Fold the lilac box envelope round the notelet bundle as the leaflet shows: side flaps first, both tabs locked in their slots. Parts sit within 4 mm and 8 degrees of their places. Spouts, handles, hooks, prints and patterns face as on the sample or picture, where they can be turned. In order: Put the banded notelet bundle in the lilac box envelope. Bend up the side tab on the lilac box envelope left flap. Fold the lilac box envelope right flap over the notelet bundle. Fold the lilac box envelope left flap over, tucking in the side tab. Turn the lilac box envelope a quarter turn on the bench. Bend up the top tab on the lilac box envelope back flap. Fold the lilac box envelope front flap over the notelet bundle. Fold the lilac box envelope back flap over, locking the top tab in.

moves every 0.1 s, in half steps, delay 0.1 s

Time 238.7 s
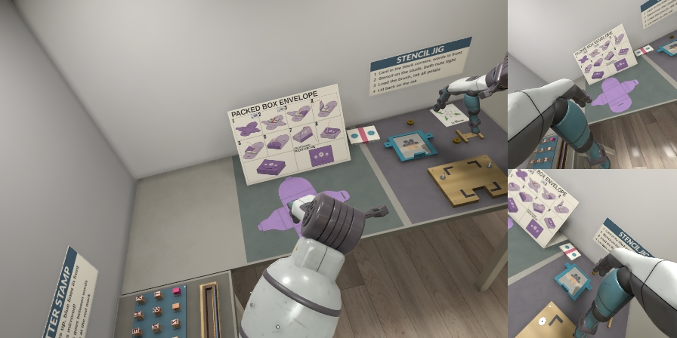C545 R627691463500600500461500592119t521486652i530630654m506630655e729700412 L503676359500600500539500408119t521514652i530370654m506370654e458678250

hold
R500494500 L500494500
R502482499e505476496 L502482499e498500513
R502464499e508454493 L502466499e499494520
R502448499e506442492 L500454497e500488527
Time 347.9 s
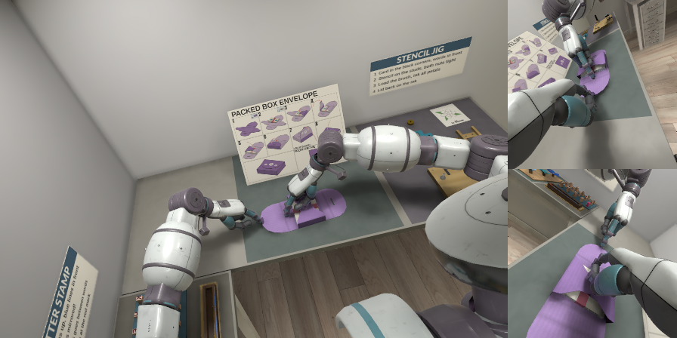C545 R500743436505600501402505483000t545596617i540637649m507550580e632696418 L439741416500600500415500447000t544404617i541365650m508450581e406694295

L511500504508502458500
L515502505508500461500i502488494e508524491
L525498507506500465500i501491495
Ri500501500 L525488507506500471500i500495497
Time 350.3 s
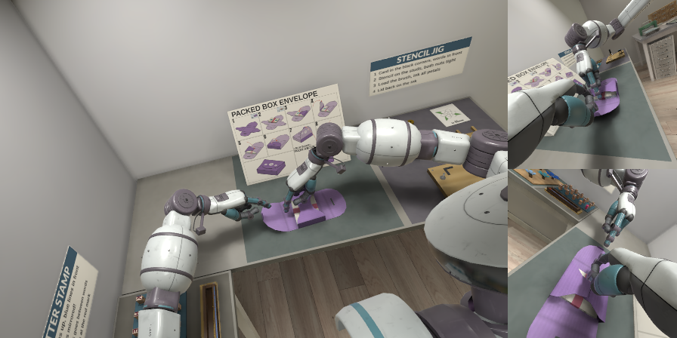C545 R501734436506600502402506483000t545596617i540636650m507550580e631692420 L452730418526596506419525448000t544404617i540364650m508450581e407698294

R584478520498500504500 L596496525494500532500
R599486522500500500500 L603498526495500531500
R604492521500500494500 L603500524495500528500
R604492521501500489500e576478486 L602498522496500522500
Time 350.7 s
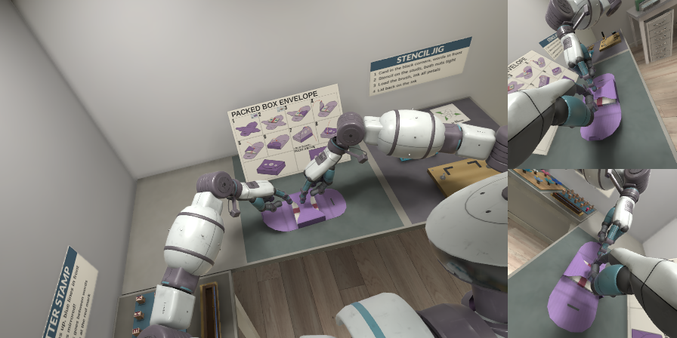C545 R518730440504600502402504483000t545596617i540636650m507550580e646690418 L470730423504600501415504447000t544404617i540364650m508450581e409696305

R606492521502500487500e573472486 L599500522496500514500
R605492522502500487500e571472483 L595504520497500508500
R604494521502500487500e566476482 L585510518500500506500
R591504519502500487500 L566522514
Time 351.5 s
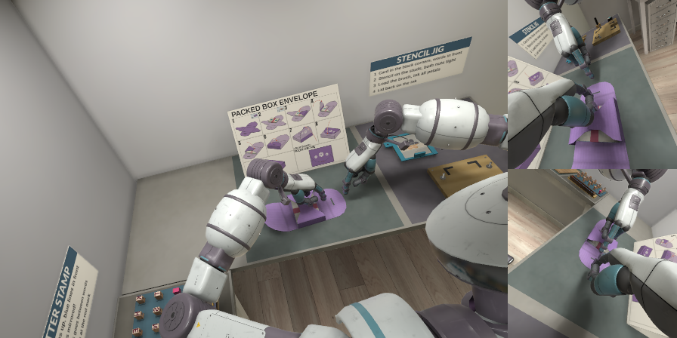C545 R554733446519598505403519483000t545596617i540636650m507550580e671685411 L497738429493600499416493447000t544404617i540364650m508450581e419704325

R507536502 L500534500e501506492
R503522500 L500520500
R502514499 L499512498
L499512498i499500500
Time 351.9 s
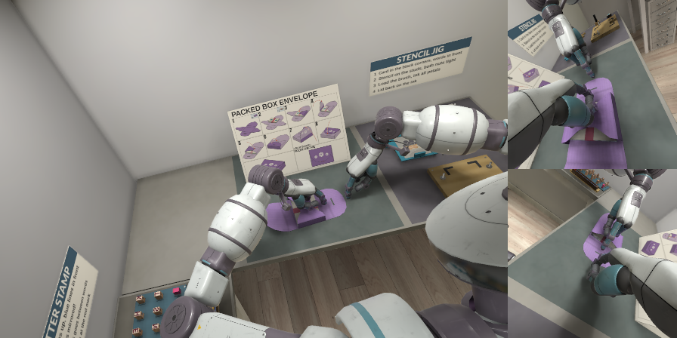C545 R556740447520598505404520483000t545596617i540636650m507550580e672687410 L497743429494600499416495447000t544404617i541364650m508450581e419706324

R498506501
R498506501500500497500
Ri500501500
Li499501500
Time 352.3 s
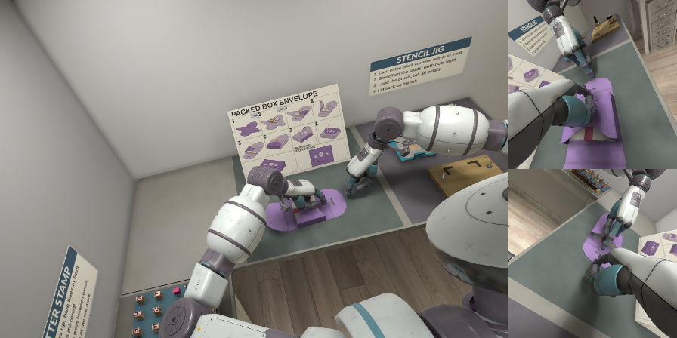C545 R555740447520598505403520483000t545596617i540635650m507550580e672688409 L497743429495600500415496447000t544404617i540363649m508450581e419706323

R498506501
R492502499i500501499 Li500501501
R485500498
R482500497i500502499 Li500501501
R486500499
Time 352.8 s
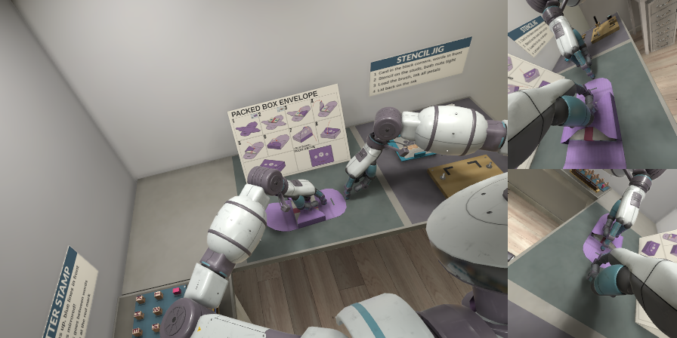C545 R554740446520598505404520483000t545596617i540636650m507550580e671688410 L497743429495600500415496447000t544404617i540364650m508450581e419706323

R493498498
R497498500
Ri501506498 Li499501500
Ri501506498 L500510500
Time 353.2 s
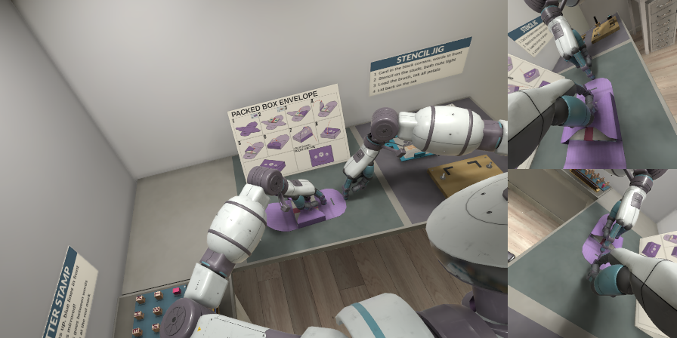C545 R553739446521598505404521483000t545596617i540633651m507550580e669688411 L497743429495600500415496447000t544404617i540364650m508450581e419706323

hold
Ri501507497
Ri501507497
R497496500i501508497
R498492501i501508497
R497486503
R494480500i501508497e501486504 Li500501501
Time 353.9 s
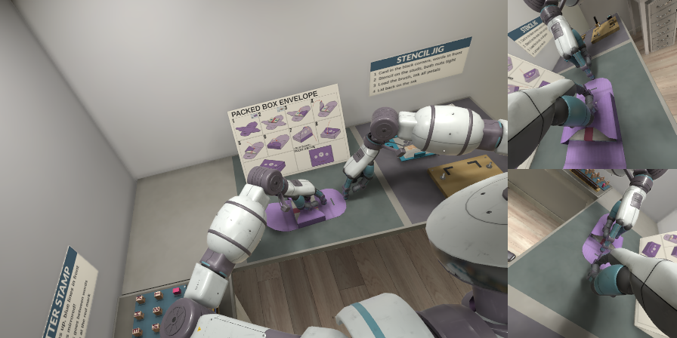C545 R553739446521598505404522483000t545596617i540634650m507550580e669687411 L497743429495600500415496447000t544404617i540364649m508450581e419706323

R492478499
R492476499i501509496
R504484502498500507500 Li500501500
R521494506496500511500
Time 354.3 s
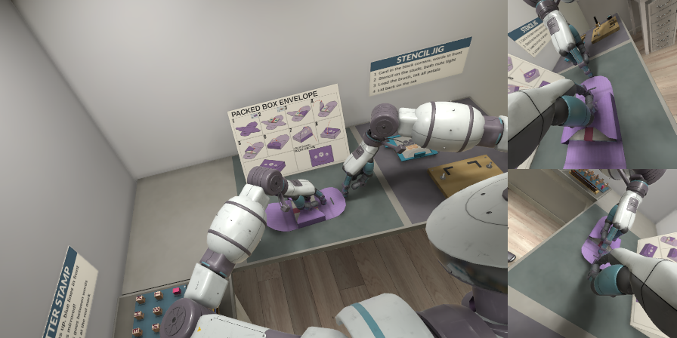C545 R552735446521598505404522483000t545596617i540635650m507550580e669685412 L497743429495600500415496447000t544404617i540364650m508450581e419706323

R531520508496500517500
R528544507496500520500i500498501
R514552504495500518500i499494503
R500538500496500517500i499494503
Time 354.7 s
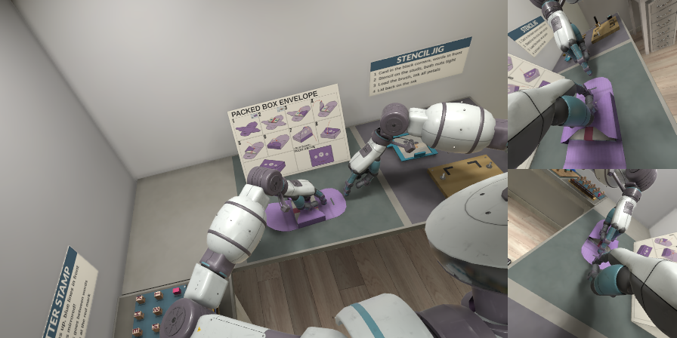C545 R556737447511599503402512483000t545596617i541643647m507550580e676688407 L497743429495600500415496447000t544404617i540363649m508450581e419706323

R489522499496500517500
R487516498496500517500
R489514499496500520500i500499500e514516485
R492512499496500520500e515516484
